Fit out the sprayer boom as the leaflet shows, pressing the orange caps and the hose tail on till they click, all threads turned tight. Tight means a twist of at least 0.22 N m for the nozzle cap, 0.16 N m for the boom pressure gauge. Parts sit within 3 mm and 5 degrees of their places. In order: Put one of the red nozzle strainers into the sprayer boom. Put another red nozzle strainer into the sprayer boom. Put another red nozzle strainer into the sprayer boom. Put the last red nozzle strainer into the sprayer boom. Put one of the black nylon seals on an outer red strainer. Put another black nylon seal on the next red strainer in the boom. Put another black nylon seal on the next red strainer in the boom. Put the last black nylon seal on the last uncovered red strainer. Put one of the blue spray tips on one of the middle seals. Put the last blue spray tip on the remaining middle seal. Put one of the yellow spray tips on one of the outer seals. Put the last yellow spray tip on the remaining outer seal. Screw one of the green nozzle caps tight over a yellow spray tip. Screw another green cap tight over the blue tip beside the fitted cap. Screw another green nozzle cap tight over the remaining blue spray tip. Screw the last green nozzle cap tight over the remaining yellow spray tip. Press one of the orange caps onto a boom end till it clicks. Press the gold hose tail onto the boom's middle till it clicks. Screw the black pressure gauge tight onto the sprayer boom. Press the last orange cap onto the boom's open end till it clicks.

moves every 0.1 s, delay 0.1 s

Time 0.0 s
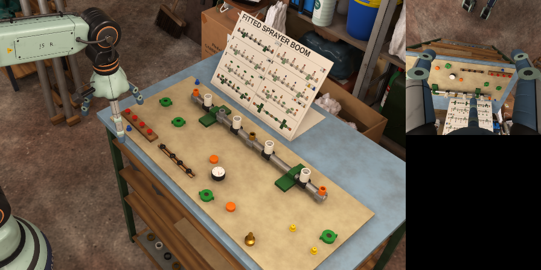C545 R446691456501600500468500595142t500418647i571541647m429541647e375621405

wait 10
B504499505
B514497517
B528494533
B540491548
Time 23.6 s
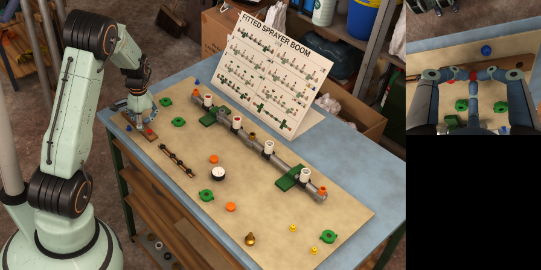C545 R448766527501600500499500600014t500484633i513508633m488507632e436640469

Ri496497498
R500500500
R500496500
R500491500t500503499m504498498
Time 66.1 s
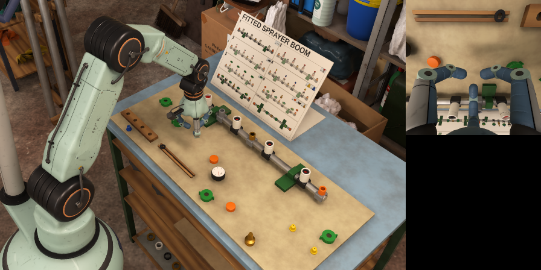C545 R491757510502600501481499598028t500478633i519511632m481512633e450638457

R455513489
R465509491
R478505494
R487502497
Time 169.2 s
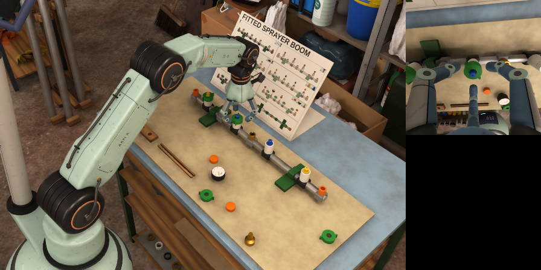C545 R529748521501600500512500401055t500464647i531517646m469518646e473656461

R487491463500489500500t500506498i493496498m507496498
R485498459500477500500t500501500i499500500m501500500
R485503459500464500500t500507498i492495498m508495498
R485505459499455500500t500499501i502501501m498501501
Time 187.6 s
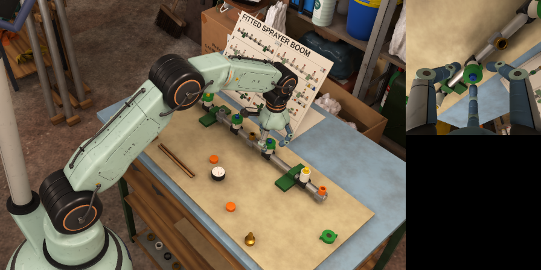C545 R554752493501600500558499582055t500465646i531518647m469517646e485659449

R500500500500446500500
R500500500500446500500
R499500500500446500500
R499500500500446500500
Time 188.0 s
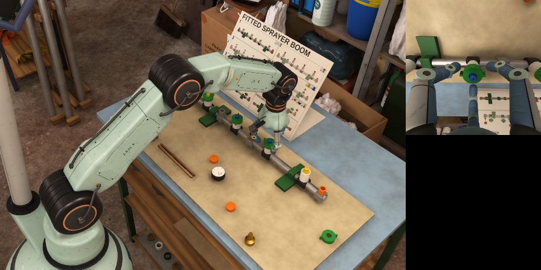C545 R554752493501600500479500598055t500465646i531518647m469517646e485659449

R499500500500445500500
R500500500500447500500
R500500500500456500500
R500500499500467500500t500504501i495497500m504498500
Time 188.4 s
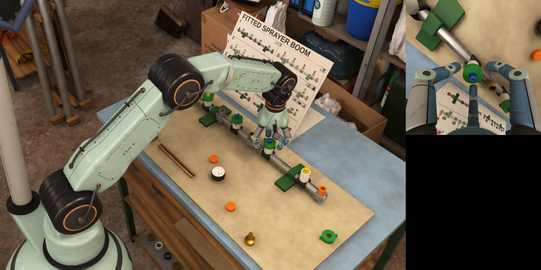C545 R553752494501600500410501543055t500465646i531518647m469517646e485659449

R499500499500482500500
R500500500t500504500i495497500m504498500
Rt500506500i495497500m504498500
Ri495497500m504498500
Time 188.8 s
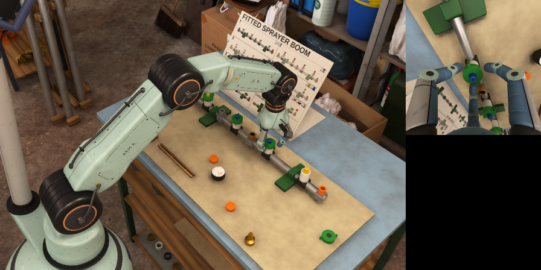C545 R553752493501600500401501513046t500469647i527516647m473516646e485658449

Rt500505500i495497500m504498500
Rt500505500i495497500m504498500
Rt500501500i499499500m504497500
Rt500507497i491494496m508495497
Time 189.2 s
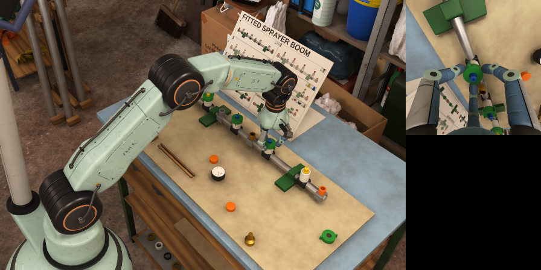C545 R553752493501600500401501514038t500474647i522513647m476514647e485658449

Rt500515493i482489490m517491491
R500500500500501500500t500521490i475485485m523489487
R499499500500511500500t500519491m521490489
R499499500500524500500m520491490
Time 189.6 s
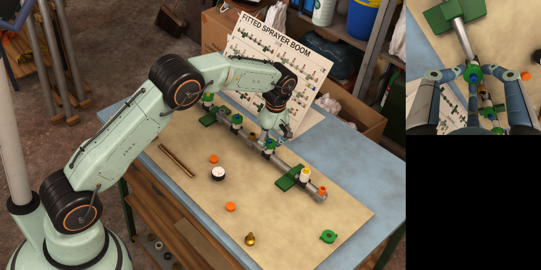C545 R554753493501600500401501515031t500476646i521512646m480511645e485659449

R499499501500537500500
R500499501500547500500
R500499500500551500500
R500499500500553500500
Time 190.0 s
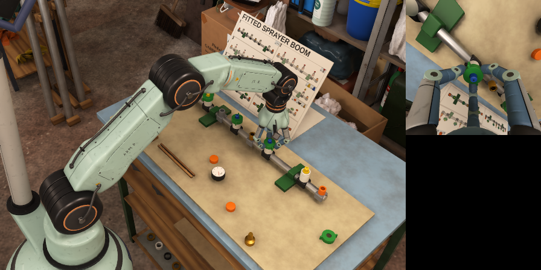C545 R554753493501600500421500561031t500476646i521512646m481511645e485659450

R500499501500552500500
R499499501500552500500
R499499501500553500500
R500499501500553500500
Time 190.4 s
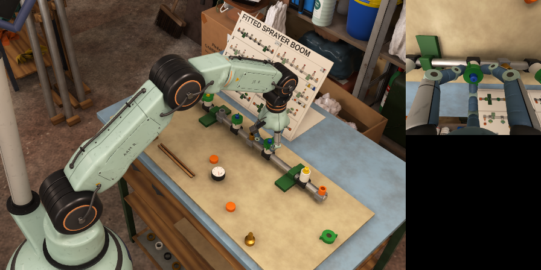C545 R554753493501600500487500599031t500476646i521511646m480511645e486659449

R500499501500552500500
R500499501500552500500
R500499501500552500500
R500499501500552500500
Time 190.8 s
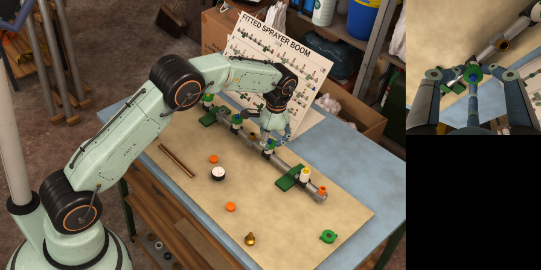C545 R554753493501600500561499579031t500476646i521512646m480511645e486659449

R500499501500552500500
R500499501500552500500
R500499501500553499500i477485486m520491490
R500499501500553499500
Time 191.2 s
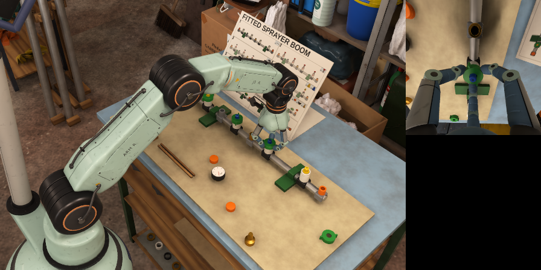C545 R554753493500600500599500513031t500476646i521512646m480511645e486659449

R500499501500552500500
R500499500500551500500
R500499500500552500500
R500499501500553500500
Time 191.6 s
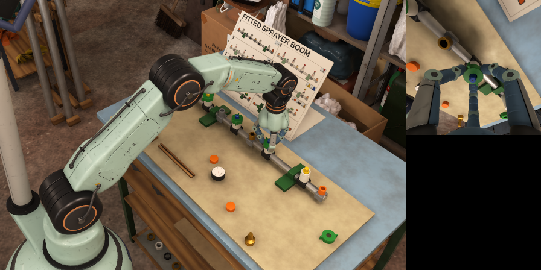C545 R554753493501600500585499447031t500476646i521511646m480511645e485659449

R500499501500553500500
R500499501500551500500
R500499500500544499500
R501499500500536499500t501518492i473490486m515486491
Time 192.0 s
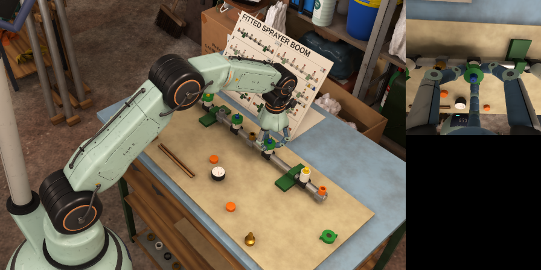C545 R553753493500600500514500401031t500476646i523509646m483514645e485659449

R501499500500527500500t501518492i471492486m513483491
R500499500500520500500t501518492i470496486m511479491
R500499499500511500500t501518492i470497486m510478490
Rt501517492i469499486m510477490
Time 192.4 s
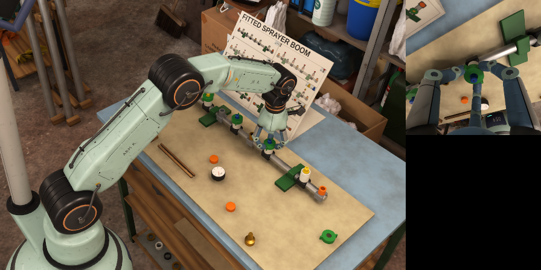C545 R553753493501600500472500404032t500477646i525504646m486518645e485658449

Rt501518492i468500486m509476490
Rt501518492i467500486
R501499499500500500500t501513494i474497489m510484493
R501499499500494500500t500505498i491499497m504496498
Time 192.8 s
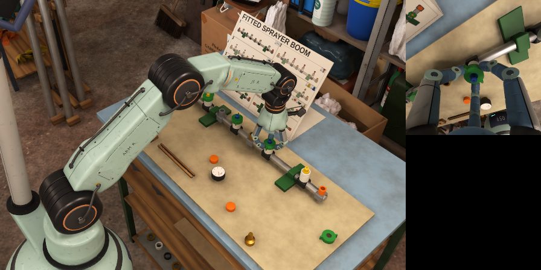C545 R553753493501600500470500405032t500477646i525506646m484515645e485658449

R501500499500488500500t500499500i501499500m501503500
R500500499500491500500t500497500i503501500m499503500
Rt500495500i505502500m498504500
Rt500490500i507509500m489504500
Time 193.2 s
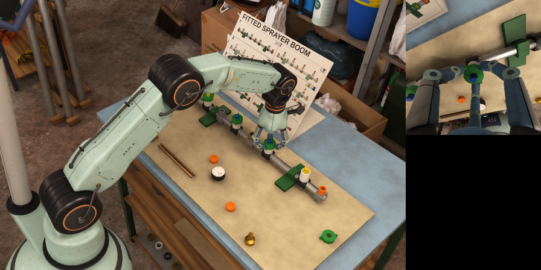C545 R553753493501600500482500402036t500474646i527506646m482517646e485658449

Ri504509500m489501501
Ri502508500m491499501
R500498500i500504500
R501488500m498499500
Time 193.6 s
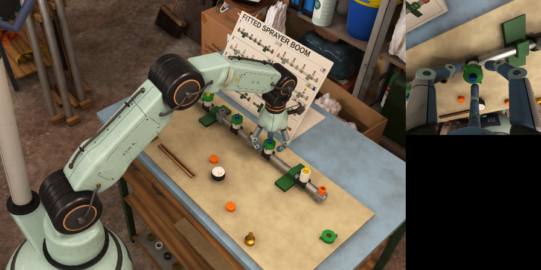C545 R553753493501600500482500402054t500465646i532515646m472519646e485658449

R502477498i499501500m498499500
R505472488
R511472477500498500500t500499500m500499500
R516481467500488500500t500505499i493497498m507496498
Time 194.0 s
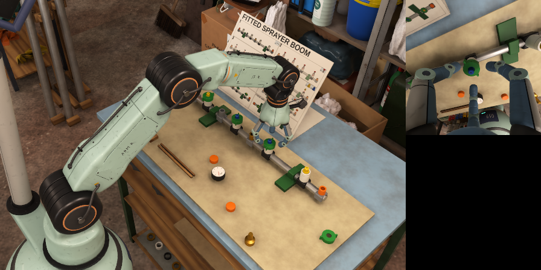C545 R554745491501600500482500402055t500464646i531517646m470518646e484655447

R519491461500474500500t500502500i499500500m501500500
R520498459500460500500t500507499i491495498m508495498
R520501458500451500500t500499501i502501501m498501501
R520504458499446500500
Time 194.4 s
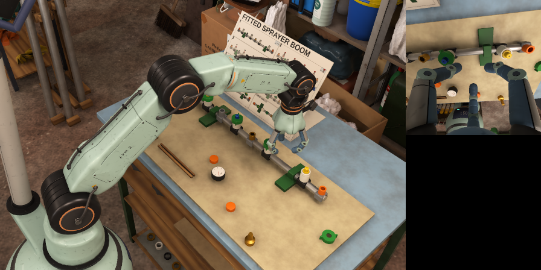C545 R562739475501600501519500402047t500468646i527516646m473515646e486653440

R521505458499444500500
R520507459500445500500
R519509459500445500500
R520511460500445499500m499501500
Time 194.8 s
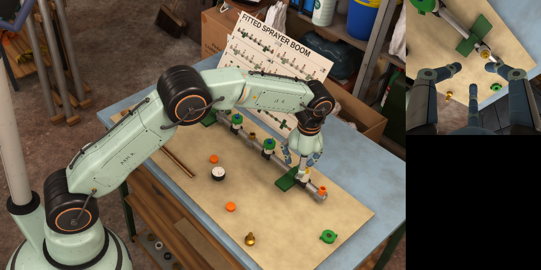C545 R571742457501600500584500446051t500466647i529517646m472516646e491655432

R519512461500445499500
R519514461500445500500
R519516461499445500500
R518518462499445499500
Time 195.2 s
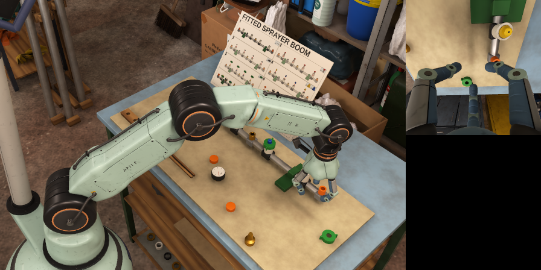C545 R580747439501600500597499526052t500466647i529517646m471517646e497660425

R517520464500444499500
R514521470500445500500
R511520476499447500500
R507514484499455499500
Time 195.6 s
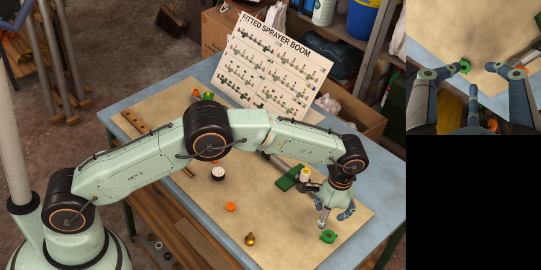C545 R587755424501600500546500589052t500466647i529517646m471517646e504668418

R503509492500466499500
R501504497500482500500
R501501499500494500500
hold
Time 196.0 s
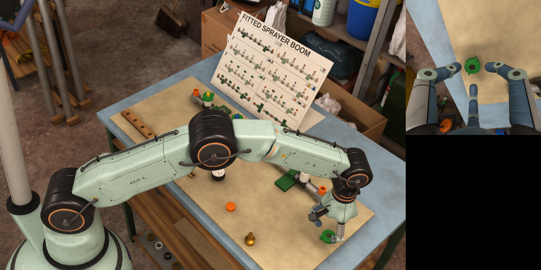C545 R589760419501600500497500600052t500466647i529517646m471517646e506671416

hold
R500505500500498500500
R500510500500496500500
R500512500500493500500
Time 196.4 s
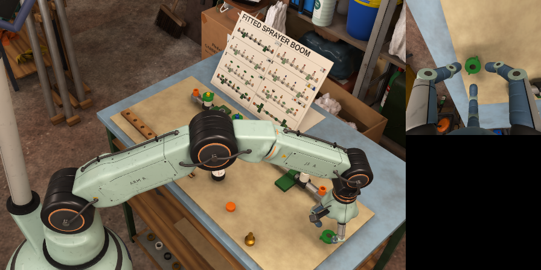C545 R589761419501600500495500600052t500466647i529517646m471517646e506672416

R500511500500491500500
R500511500500492500500
R500511500500494500500t500505500i496498500m504498500
R500509500
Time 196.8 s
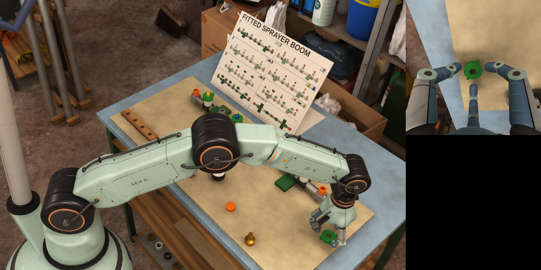C545 R589766419501600500484500599052t500466647i529517646m471517646e507674416

R500505500t500505500i496498500m504498500
R499502500t500505500i496498500m504498500
Rt500505500i496498500m504498500
R500500500t500505500i496498500m504497500
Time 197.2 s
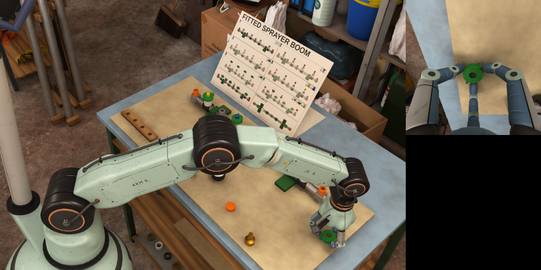C545 R589768419501600500481500598043t500471647i525515646m474515646e508675416

Rt500505500i496498500m504497500
Rt500501500i499499500m500499500
Rt500505498i493496497m507496497
R500499500t500510495i487492494m513493494
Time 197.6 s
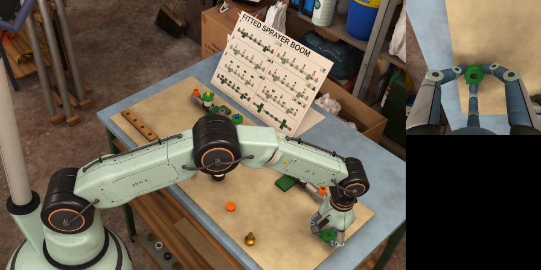C545 R589768419501600500481500598035t500476647i522513647m477513647e508675416

R500494500t500513494i484490492m517491492
R500487501500499500500
R498478508500492500500
R496470518500483500500m515491493
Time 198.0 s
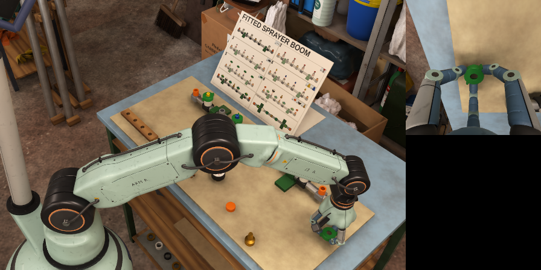C545 R589766419501600500481500598032t500477646i521513646m479513646e507674416

R492467530500474500500
R490469541500468500500
R489472547499465500500
R488477549500465500500
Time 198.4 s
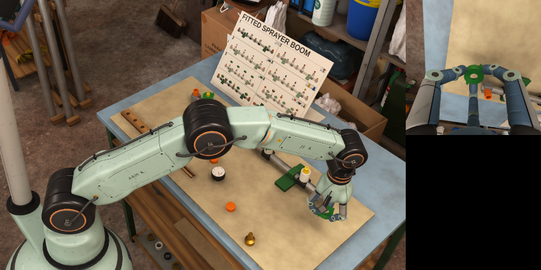C545 R586752431501600500447501585032t500477646i521513646m479513646e502666422

R488482551500465500500
R487486551500465500500
R489492545500465501500
R491497535500466501500
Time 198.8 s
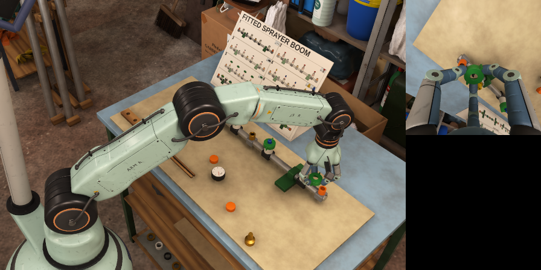C545 R581744453502600499411502546032t500477646i521513646m479513646e498663431

R495501522501472500500
R497501512501479500500
R499501505500489500500
hold
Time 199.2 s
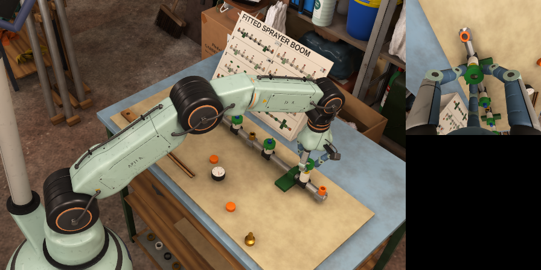C545 R578743464501600500400501505032t500477646i521513646m479513646e497664436

hold
hold
R500505499
R501509499
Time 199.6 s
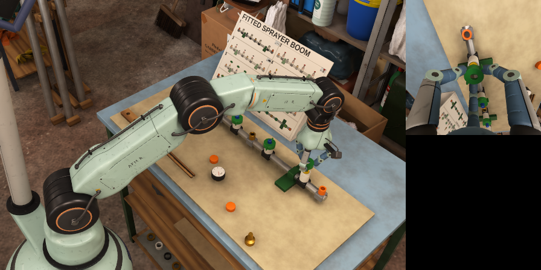C545 R578744465501600500400501502032t500477646i521513646m479513646e497665437

R501511499
R501512499
R500512500
R500511500
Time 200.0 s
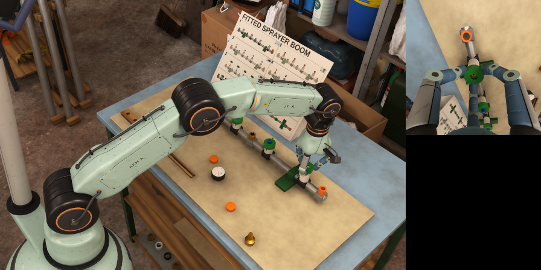C545 R578749464501600500400501502032t500477646i521513646m479513646e498666437

R500508500
R500505500i485490493m516492493
hold
hold
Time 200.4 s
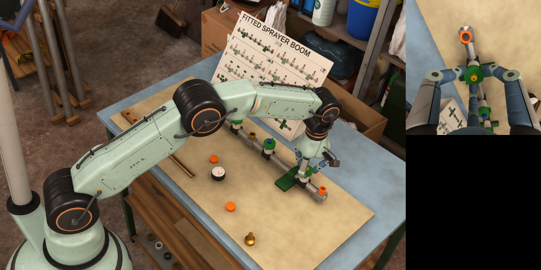C545 R578751464501600500400501502032t500477646i521512646m479512646e498667437

R500501500500511500500
R500501500500525500500
R500502500500539500500
R499502499500549500500
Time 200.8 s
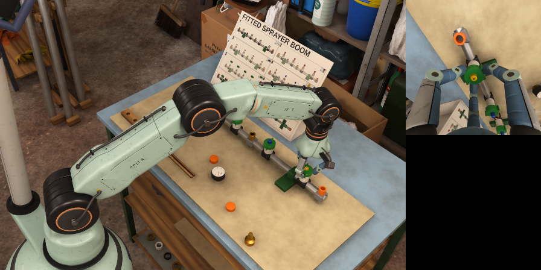C545 R578751464501600500404501527032t500477646i521512646m479513646e498667437

R499502499500553500500
R499502500500554500500
R499501500500554500500
R499502500500554500500
